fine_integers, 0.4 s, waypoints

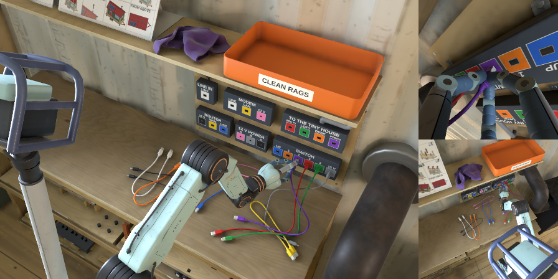R 701 -171 138, 91 -40 -4, 21 38 90, 6, tips 0 -11 146, 5 3 144, -12 8 147. Base. Camera -358 -457 1298, 61 37 -70, 52 -86 0
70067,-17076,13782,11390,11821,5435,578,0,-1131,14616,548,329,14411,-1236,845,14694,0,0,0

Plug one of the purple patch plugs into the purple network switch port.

70433,-17296,13860,11393,11827,5435,0,0,-324,14214,155,126,14204,-40,-58,13995,-5,0,1
